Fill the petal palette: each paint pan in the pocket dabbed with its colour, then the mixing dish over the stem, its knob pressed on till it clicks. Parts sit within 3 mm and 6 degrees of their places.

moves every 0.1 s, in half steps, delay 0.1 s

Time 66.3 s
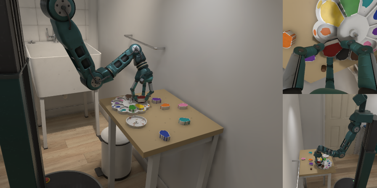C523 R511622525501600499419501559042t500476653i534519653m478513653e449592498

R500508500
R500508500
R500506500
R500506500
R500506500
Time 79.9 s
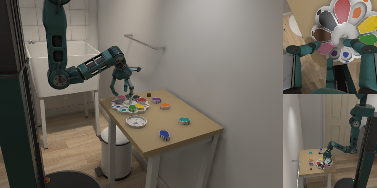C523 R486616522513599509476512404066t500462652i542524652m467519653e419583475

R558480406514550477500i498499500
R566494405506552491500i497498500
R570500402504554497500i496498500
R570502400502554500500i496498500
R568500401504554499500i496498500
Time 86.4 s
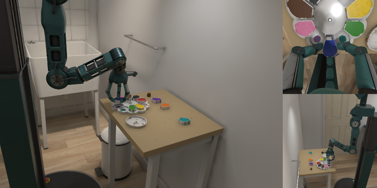C523 R480619507500600500500500400037t500473653i524514653m478513652e419583476

R500502500
R500506500502500498500
R498510498
R498512498500500498500
R500510500500500498500
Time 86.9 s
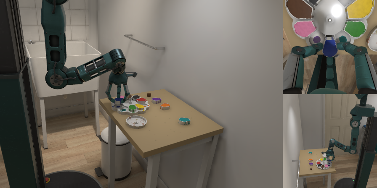C523 R479620507501600500500500400037t500473653i524514653m478513652e418583476

R500510500
R500512500500500498500
R500510500
R500508500
R500506500
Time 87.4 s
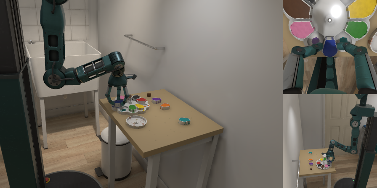C523 R479623507502600500500500400037t500473653i524514653m478513652e416583476

R500506500
R500508500
R500508500
hold
hold
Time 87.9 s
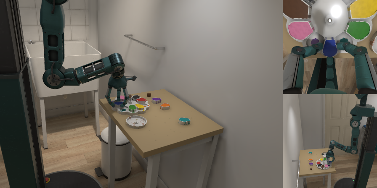C523 R479625507502600500500500400037t500473653i524514653m478513652e416583476

Rt500500499i500500499m500500501
Rt500500499i499500500m500500501
Rt500501500i499500500m501500500
R500498500t500499500i501500500m500500499
R500494500m499500499
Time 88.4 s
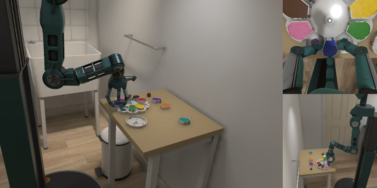C523 R479625507502600500500500400039t500472653i525514653m477513653e415583476

R500488500t500497500i502501500m498501499
R502478502502498498500t500497500i503502500m497502500
R518462511508492486500t500492500i507504500m492505500
R540450521514484473500t500488500i511506500m488507501
R565454533516472465500i508505500
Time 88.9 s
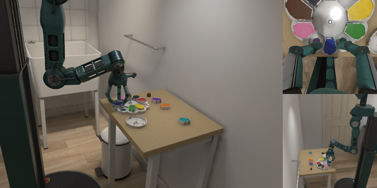C523 R481620508507600502503502400047t500468653i528516653m474515652e416583476

R583468544513464461500m494504500
R599484552505460471500
R605494554495460483500
R607498556488460492500
R601504555486460500500
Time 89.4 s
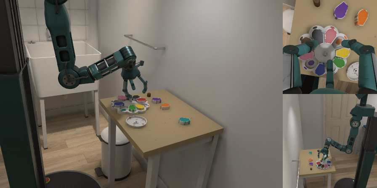C523 R504612520530594516535504407067t500458653i536521653m464521653e434583480

R588512547482466513500
R569520536478472526500
R552526527479480532500
R540530521483486529500
R525530514487490521500
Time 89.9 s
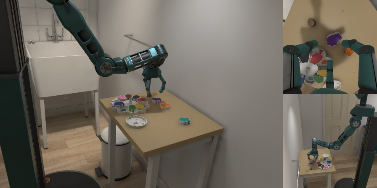C523 R526616531511599506561498421068t500458653i536521653m464521652e468569492

R511526506494494511500
R502518502497498507500
R500508498
R500502500
hold
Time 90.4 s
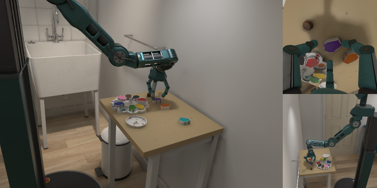C523 R529622533500600500565500424068t500458653i536521653m464521652e479560497

R500502500
hold
hold
R502510498
R504520497
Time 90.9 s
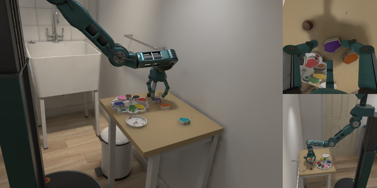C523 R529622533500600500565500424068t500458653i536521653m464521652e478560497

R504524499500500498500
R502522500
R500514500
hold
hold
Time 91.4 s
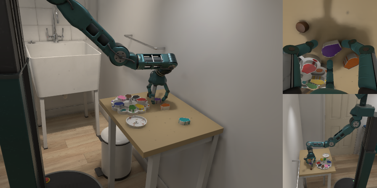C523 R530628533501600500565500424068t500458653i536521653m464521652e479560497

Rt500508500i496498500m508496500
Rt500519500m516491500
hold
hold
Rt500505499
Rt500506498i497498499m507496499
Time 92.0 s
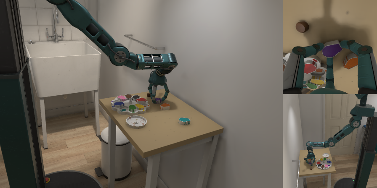C523 R530627533501600500565500424045t500474653i533519653m477514653e479560497

Rt500508497i496498498m509495498
Rt500510496i495497497m511493496
Rt500511496i494496497m513492495
Rt500512496i493496497m514492493
Rt500512496i491495499m516491492
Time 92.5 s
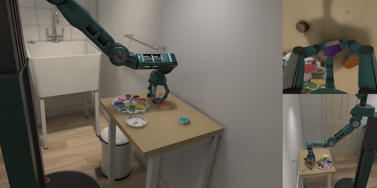C523 R530627532501600500565500424043t500476653i533519652m478513654e479560497

hold
R500496500
R496476499502502498500
R489458498505502493500
R479448494509504484500
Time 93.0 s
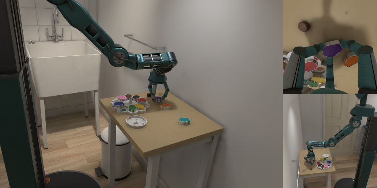C523 R529625533501600501565500424042t500476653i533519653m478513653e478561497

R468446490512504478500
R452450484517506473500
R440454482521508468500
R419468476518512474500
R395484470514516489500
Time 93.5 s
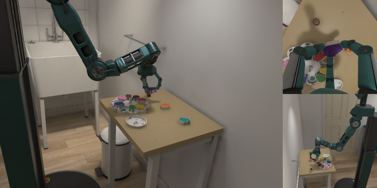C523 R518611529526595515559496420042t500476653i533519653m478513653e457576488

R383498468509518503500
R381502468506518509500
R387512469496516521500
R397526472484516535500
R424534481479512540500
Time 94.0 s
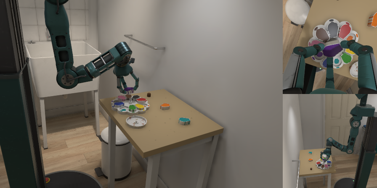C523 R487611521520597513546503411042t500476653i533519653m478513653e428583479

R453536488480508534500
R479526496486504523500
R492514499
R498506498
hold
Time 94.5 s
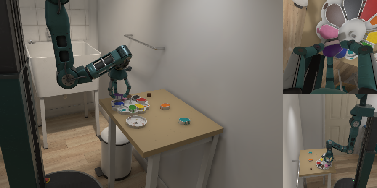C523 R477618518500600500541500409042t500476653i533519653m478513653e427583479

hold
hold
hold
R500504500
R500510500498502500500
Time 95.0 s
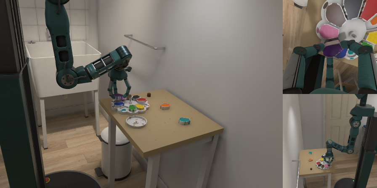C523 R477618518500600500541500409042t500476653i533519653m478513653e427583479

R500512500
R500512500
R500512500
R500510500
R500510500
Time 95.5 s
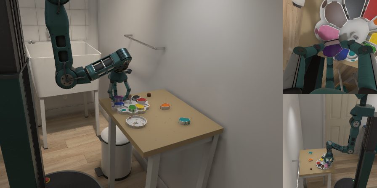C523 R477622518499600499540500408042t500476653i533519653m478513653e426583479

R500510500
R500508500
R500506500
R500506500
R500506500
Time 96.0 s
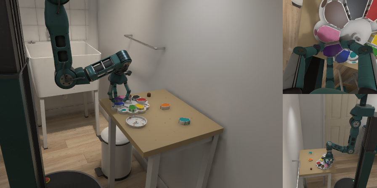C523 R477624518499600500540500408042t500476653i533519653m478513653e426583478

R500506500t500501500i498499500m503499499
Rt500502499i497498499m504498498
Ri495497499m505497498
Rt500505497i494496498m508496496
Rt500507497i492496498m510494496
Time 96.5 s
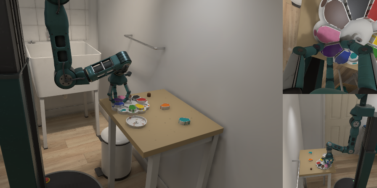C523 R477625518500600500540500408044t500475653i533519653m477513653e425583478

Rt500504499i495497499m506497498
Rt500500501i499500500m501500500
Rt500499500i501501500m499501500
R500498500t500498500i502501500m498501500
R500494500t500498500i502501500m498501500
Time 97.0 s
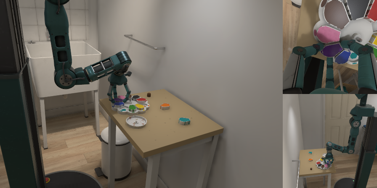C523 R477625518500600500540500408046t500474653i534520653m476514653e425583478

R500486500t500497500i502501500m498501500
R508474499503502495500t500490500i506503500m492505500
R526460497511504482500t500485500i510506500m488507500
R546454498519506470500t500488499i508505499m490506499
R571458498524510463500i503502499
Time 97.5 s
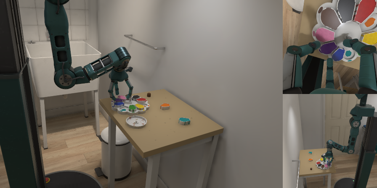C523 R481618518508600505538501408066t500461653i541524653m467519653e425583478

R591470496520514466500i499499499
R605484496510514478500i497498500
R613494498504514489500i496498500
R616498500503516493500i496498500
R611500498501516496500i496498500
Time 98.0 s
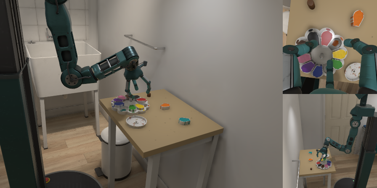C523 R508612517530594514527506404071t500458652i541523652m464521652e433583479

R609500499500514500500i497498500
R606506499496514511500
R595518499490512526500
R579528500488510535500
R559530500488508537500
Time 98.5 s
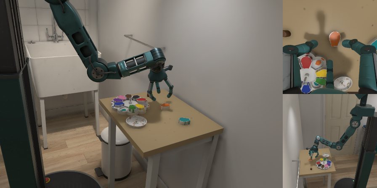C523 R536615517520598507514504401069t500458652i537522652m464521652e460575484

R537528502489506530500
R520526500493504519500
R508522501496502511500
R502514500
R500506500
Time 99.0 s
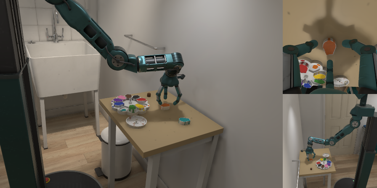C523 R543622517499600499510499400068t500458652i537521652m464521652e480562488

hold
hold
R496512501502498500500
R496522501502496500500
R496524499
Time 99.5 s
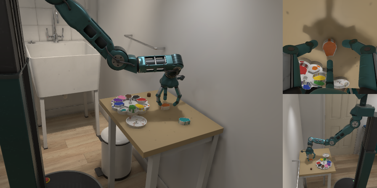C523 R542624517500600500511500401068t500458652i537521652m464521652e480561488

R500520500500498498500
R500512500
R500504500
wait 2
Rt500519500i485491501m504497500
hold
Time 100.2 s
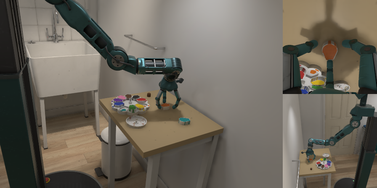C523 R542627517501600500512500401068t500458652i537521652m464521652e480562487

Ri485492500
Rt500506500
Rt500504500i494496499m502499500
Rt500505499i491495497m504498500
Rt500506499i488493496m505497500
Rt500507498i486492495m506496500
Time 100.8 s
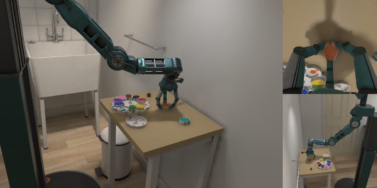C523 R542627517501600500512500401044t500475653i523513654m467519653e480562487

Rt500508497i484491493m507496499
Rt500509496i483490492m509495498
hold
hold
R496480501502502498500
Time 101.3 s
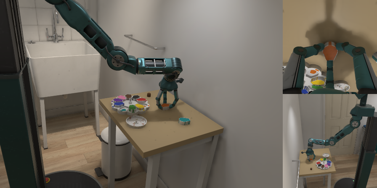C523 R542627517500600500512500401042t500476653i522513653m467519653e480562487

R492458499503506493500
R481444497507514484500
R469442495510520476500
R454446494515530471500
R442456494519540470500
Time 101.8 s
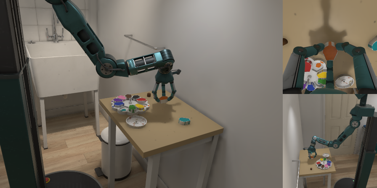C523 R538615516514599505501505400042t500476653i522513653m467519653e468570485

R426474493518550487500
R415494493515558505500
R424514495505556526500
R438528497495548540500
R459534499490536536500
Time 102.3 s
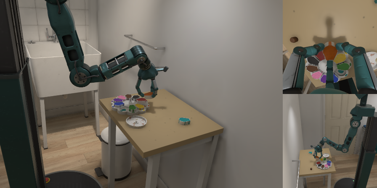C523 R518613514516599506455513412042t500476653i522513653m467519653e442581481

R476532500492522526500
R488522500496510513500
R496508499
R498502498
R500500500500500500500
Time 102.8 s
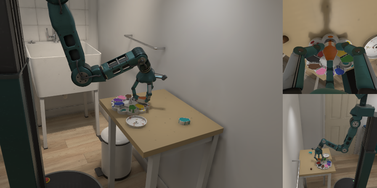C523 R513618514500600500441501419042t500476653i522513653m467519653e442581483

hold
hold
R500500500
R500504500498500502500
R500510500
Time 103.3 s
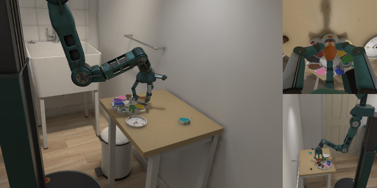C523 R513619514500600500441500419042t500476653i522513653m467519653e442581483

R502512500498500502500
R500512500
R500510500500500502500
R500512500
R502510500
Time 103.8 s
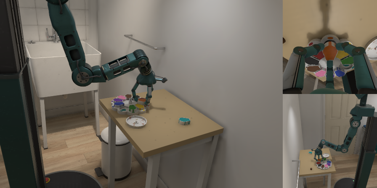C523 R513622514498600499441498419042t500476653i522513653m467519653e443581483

R500508500
R500508500
R500508500
R500508500
R500508500
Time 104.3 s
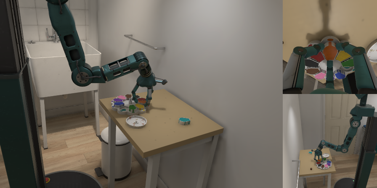C523 R513624514498600500441498419042t500476653i522513653m467519653e442581483

R500506500
hold
hold
Rt500501500i499499499m501499499
Rt500501500i499500500m501500500
R500498500t500499500i501500500m499500500
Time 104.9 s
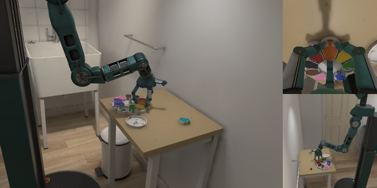C523 R513625514498600500441498419043t500476653i522513653m466519653e442581483

R500494500
R500488500t500498500i501500500m499501500
R502478498500500498500t500498500i501501500m498501500
R514464487505506485500t500494499i505503499m496502499
R530454476512514467500t500488499i511506499m492504499
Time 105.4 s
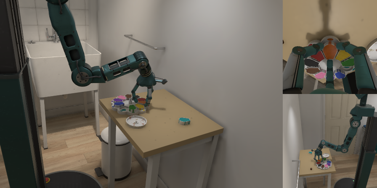C523 R513623514498600500441498419047t500473653i524514654m465520654e442581483

R546456461517522456500t500486499i512507499m492505499
R562462450516528452500m495503500
R577476442512534465500t500495500m499500500
R588490438509538482500m502499500
R594498436507538493500m504498500
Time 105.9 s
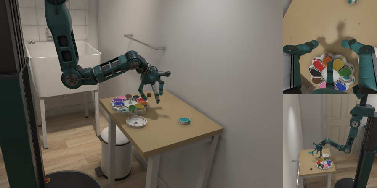C523 R528612503533594508430530435072t500458652i536521653m457525653e435583479

R594502436506538501500m504497500
R591510439505538517500m505497500
R585518442502534534500
R571528455499528543500
R553534466498520543500
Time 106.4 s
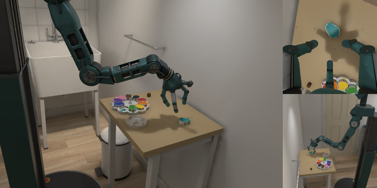C523 R552614487525597502410524464069t500458652i537521653m462522653e458576478

R531534480498512533500
R514528489499508518500
R503518495499504508500
R500508498
hold
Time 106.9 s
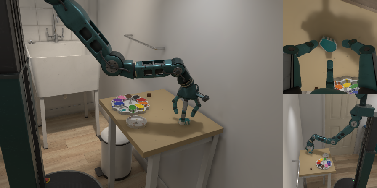C523 R560622481499600500403499475068t500458652i537521653m463521653e477565477

hold
hold
hold
R502510502500500498500
R502520502
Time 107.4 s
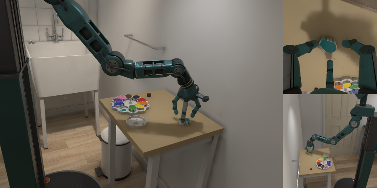C523 R560622481499600500403499475068t500458652i537521653m463521653e477565477

R502524502
R502520500
R500512500
hold
hold
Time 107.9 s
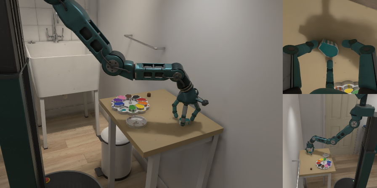C523 R560627481500600500403500475068t500458652i537521653m463521653e477564477

hold
Rt500505500i484491500m516491500
hold
hold
Rt500502500m507496499
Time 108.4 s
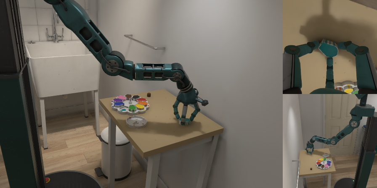C523 R560627481500600500403500475047t500462652i525514653m475514653e477564477

Rt500502500i494496499m505497499
Rt500503500i491495498m507496498
Rt500504500i488493497m510494497
Rt500505500i487492495m512493496
Rt500506499i485492494m514492495
Rt500507498i484491492m515491493
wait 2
R496478501501498496500
R490454502500494488500
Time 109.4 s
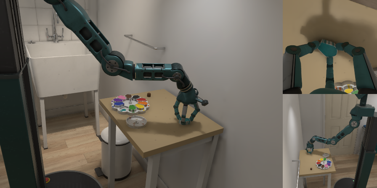C523 R560627481500600500403500475042t500462653i522513653m478513653e477564477

R472442505500490476500
R455440510500484465500
R433444514499476458500
R416454519497470458500
R403474523493464473500
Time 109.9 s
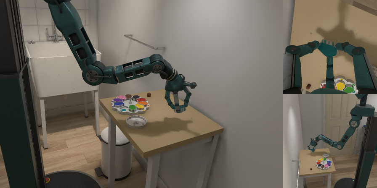C523 R550612484529596501412527461042t500462653i522513653m478513653e457577477

R395492527490460490500
R393502527490458500500
R393504527489458504500
R391504528489458504500
R391504526489458506500
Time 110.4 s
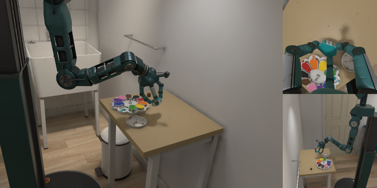C523 R522610491535593505435528430042t500462653i522513653m478513653e430583477

R391506526490456512500
R397510526489458518500
R411520524487462531500
R427530521485468541500
R448534515489476539500
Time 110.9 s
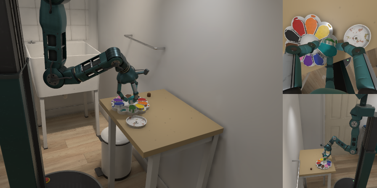C523 R495613497518598505462511408042t500462653i522513653m478513653e416583477

R467532510493486528500
R485522505497494515500
R494510501
hold
hold
